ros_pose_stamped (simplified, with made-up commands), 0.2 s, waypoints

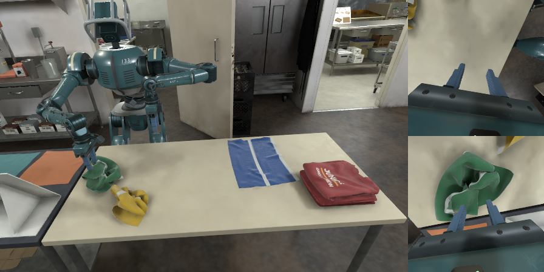R 532 -63 900, 1 0 -100, 100 0 1, 46. L 371 213 980, 8 0 -100, -100 0 -8, 50. Base. Camera 1353 438 1524, -85 1 -53, 4 100 -5
right_pose: {position: {x: 0.5319, y: -0.0633, z: 0.9000}, orientation: {x: 0.707, y: 0.708, z: 0.002, w: 0.003}}
right_gripper: {position: 0.0462}
left_pose: {position: {x: 0.3712, y: 0.2133, z: 0.9799}, orientation: {x: -0.707, y: 0.706, z: -0.027, w: 0.029}}
left_gripper: {position: 0.0501}
base: {forward: 0.0000, left: 0.0000, turn_left: 0.000}

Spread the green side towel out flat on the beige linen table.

right_pose: {position: {x: 0.5323, y: -0.0632, z: 0.8940}, orientation: {x: 0.719, y: 0.695, z: 0.004, w: 0.005}}
right_gripper: {position: 0.0432}
left_pose: {position: {x: 0.3712, y: 0.2132, z: 0.9799}, orientation: {x: -0.707, y: 0.706, z: -0.027, w: 0.029}}
base: {forward: 0.0000, left: -0.0001, turn_left: 0.000}
